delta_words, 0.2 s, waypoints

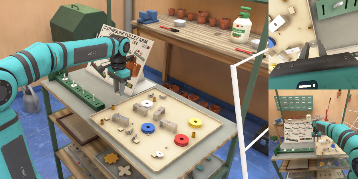R -60 583 1009, 1 100 0, -66 1 75, 28. Camera 667, 1 49 87, 100 -2 0

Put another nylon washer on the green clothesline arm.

R left 101 up 10 away 43 tipleft 1 close 10
